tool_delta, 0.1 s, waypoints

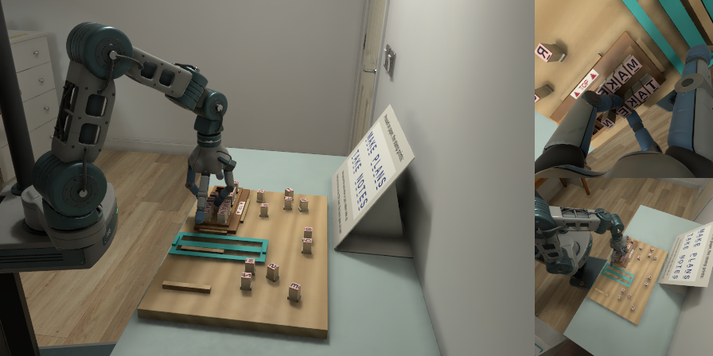R -131 565 1033, 0 100 0, -99 0 11, 16, tips 0 -17 158, 120 0 141, 0 18 157, -120 0 141. Base. Camera 635, 1 43 90, 100 -3 0

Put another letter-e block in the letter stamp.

R501501501500500501485t500502499i499500500m500498499r500500499 B500500500
